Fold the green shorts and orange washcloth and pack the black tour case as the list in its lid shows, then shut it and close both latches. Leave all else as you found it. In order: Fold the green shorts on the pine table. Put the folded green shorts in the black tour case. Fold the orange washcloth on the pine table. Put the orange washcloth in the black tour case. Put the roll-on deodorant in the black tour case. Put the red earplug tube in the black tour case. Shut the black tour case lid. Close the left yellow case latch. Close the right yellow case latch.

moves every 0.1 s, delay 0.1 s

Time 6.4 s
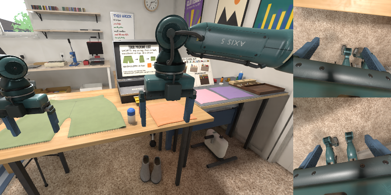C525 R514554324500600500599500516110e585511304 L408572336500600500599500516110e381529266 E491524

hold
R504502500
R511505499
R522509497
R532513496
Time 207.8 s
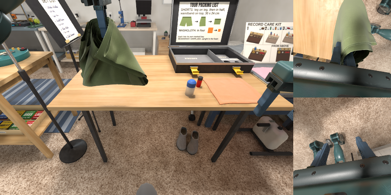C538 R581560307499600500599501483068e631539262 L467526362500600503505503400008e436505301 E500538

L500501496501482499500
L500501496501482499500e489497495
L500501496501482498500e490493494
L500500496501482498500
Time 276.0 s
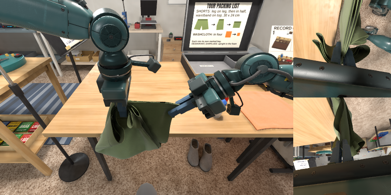C538 R518568318425567505500507400004e622544278 L484567317500600507500507400008e417491285 E500538

R500501519496500500500 L501501519496500500500
R501502519496500500500 L501501519497500500500
R501502518496500500500 L502501519497500500500
R501502518496500500500 L502502518496500500500e510507509
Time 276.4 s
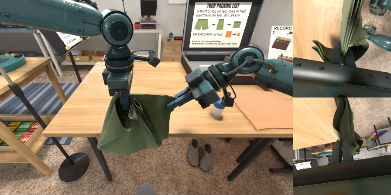C538 R518569327426567500500501400004e618546283 L484568327500600500500500400008e420496291 E500538

R501502518496501500500 L501502517496500500500
R501502518496500500500 L501502518497499500500
R501503518497500500500 L502503518497499500500
R501504518497500500500 L502505518497500500500
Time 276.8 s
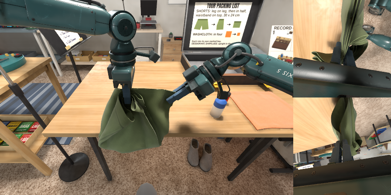C538 R518570333426567497500495400004e615546287 L485569333500600495500495400008e423498294 E500538

R501506518497500500500 L502506518497500500500
R501507518497500500500 L501506518497500500500
R501508517497501500500 L501507518497500500500e513510509
R502509517497501500500 L502508517497500500500
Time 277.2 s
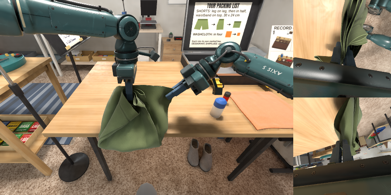C538 R519572341426567494500491400004e611548291 L485571341500600490500490400008e427504299 E500538

R502510516497500500500 L502509516497500500500
R501510515497500500500 L502510515497500500500
R502510514496500500500 L502510515497499500500
R502511514496500500500 L503511514497499500500
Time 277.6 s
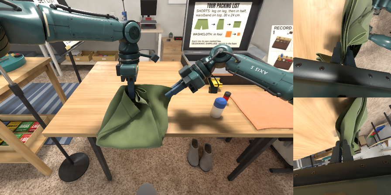C538 R520577348426566490500486401004e607549294 L486576348500599485500485401008e433509303 E500538

R502513513496500500500 L503512513496500500500
R502514513497500500500 L502513512496500500500
R502515512497500500500 L502514512497500500500
R501515511496501500500e490502506 L502515511497500500500
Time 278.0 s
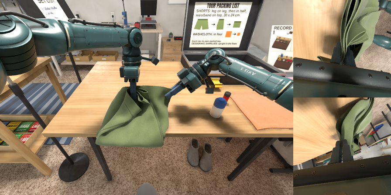C538 R521582354426565486500480402004e602552298 L487581353500598480500480402008e439516307 E500538

R501513508 L502513508497500500500
R501509506498500500500 L501509506
L500504503499500500500
L500501501
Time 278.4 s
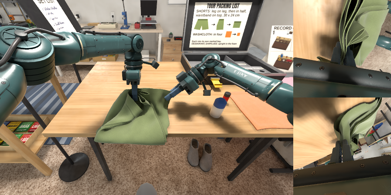C538 R521587357426565484500476403004e598553300 L487586357500597477500477403008e444523309 E500538

hold
hold
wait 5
R500502501 L500502501
R500505502499500500500 L500504502499499500500
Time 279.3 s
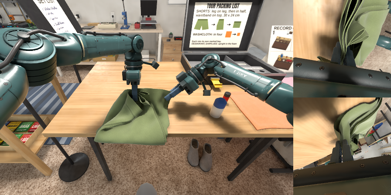C538 R521587357426565484500476403004e598553300 L488586357500597476500476403008e445524309 E500538

R500508502498500500500 L501507502498499500500
R500510502497500500500 L501510502497500500500
R501511503497500500500 L501511503497500501500
R501511504497500500500 L500511504497500501500
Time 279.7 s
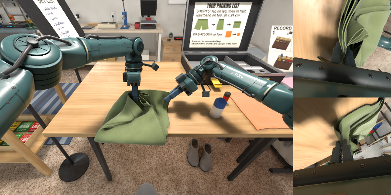C538 R521590358426564482500473404004e596555301 L488589357500596474500474404008e447527310 E500538

R500510504497500500500 L500511504497499500500
R500510503497500500500 L500511504497499500500
R500511503498500500500 L501511504497500500500
R501511504498500500500 L501511503497500500500
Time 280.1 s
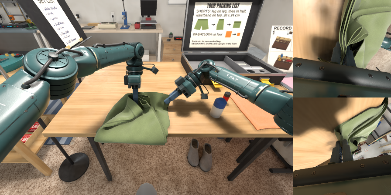C538 R521595359426563479500469405004e593556302 L488594359500595469501469405008e453533310 E500538

R501508503498500499500 L500509502
R500505502 L500506502499500500500
R500503501499500500500 L500503501
hold
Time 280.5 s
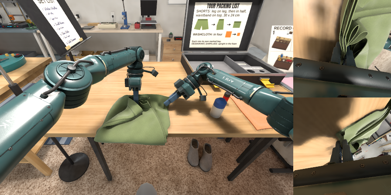C538 R521598360426563478500467406004e590558303 L488597360500594466500466406008e459539310 E500538

hold
hold
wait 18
L500499500
hold
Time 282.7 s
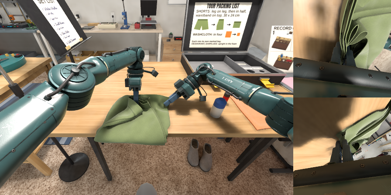C538 R522599360426563477500466406004e589558304 L488598360500594466500466406008e459540310 E500538

hold
hold
L500499500
hold
hold
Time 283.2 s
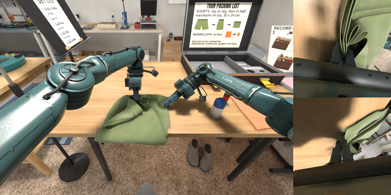C538 R522599360426563477500466406004e589558304 L488597360500594466500466406008e459539310 E500538

hold
L500501501500500500510
L500503500
L500504500499500500505
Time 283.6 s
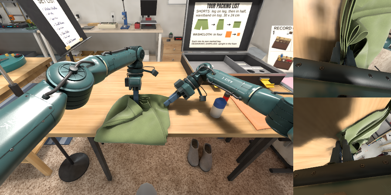C538 R522599360426563477500466406004e589558304 L488597360500594466500466406015e459539310 E500538

L500502500
L500501500500500500509
L499499500500500500500
L499499500
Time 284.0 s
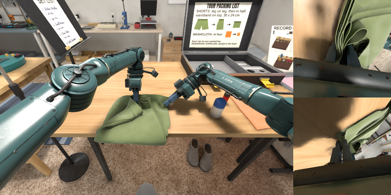C538 R522599360426563477500466406004e589558304 L488598360500594466500466406029e460541310 E500538

L495499500
L488500501
L484500501
L485500501
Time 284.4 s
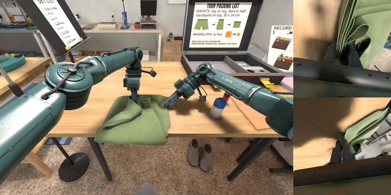C538 R522599360426563477500466406004e589558304 L485598360500594466500466406029e457540310 E500538

L485500501
L484500501
L484500501
L485500501
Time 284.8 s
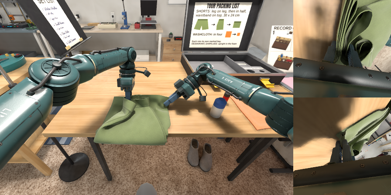C538 R522599360426563477500466406004e589558304 L479598361500594466500466406029e449538311 E500538

L485500501
L485500501500500500503
L485500501
L486500501
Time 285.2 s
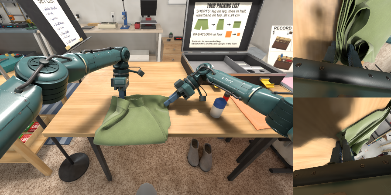C538 R522599360426563477500466406004e589558304 L472598361500594466500466406031e444537311 E500538

L491500501500500501497
L496500500
hold
hold
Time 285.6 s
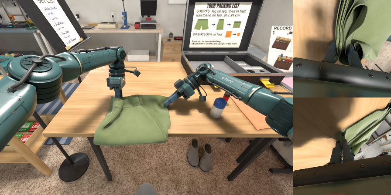C538 R522599360426563477500466406004e589558304 L468598361500594466501466406029e441536311 E500538

hold
hold
L500500500500500500503
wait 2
L500500500500500500497
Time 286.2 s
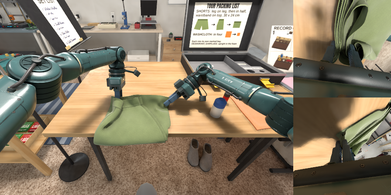C538 R522599360426563477500466406004e589558304 L468598361500594466501466406033e441536311 E500538

hold
hold
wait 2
L495500501e499496499
L489499502500500500503
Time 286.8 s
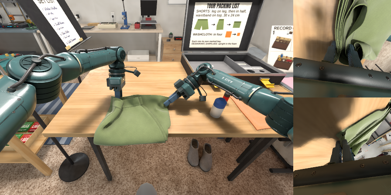C538 R522599360426563477500466406004e589558304 L468598361500594465501465406030e441536311 E500538

L485499502
L485500502500500500497
L485500503
L486499503500501500490
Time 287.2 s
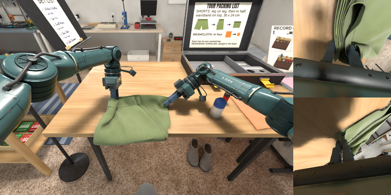C538 R522599360426563477500466406004e589558304 L463598362500594466501466406032e438535311 E500538

L486499503
L486499503500500499510
L485500503
L486500503
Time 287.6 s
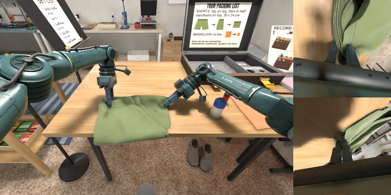C538 R522599360426563477500466406004e589558304 L457597363500594465500465406027e436536311 E500538

L485499503
L484499503
L483499504
L482499504
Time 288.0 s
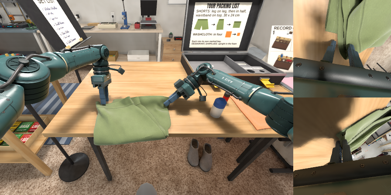C538 R522599360426563477500466406004e589558304 L450597364501594465500465406032e434537310 E500538

L482499504
L483499504
L484499505
L484499504
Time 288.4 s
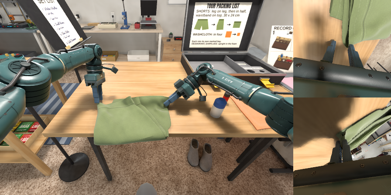C538 R522599360426563477500466406004e589558304 L443596366501594465500465406032e434539311 E500538

L490500502
L497500501
hold
hold
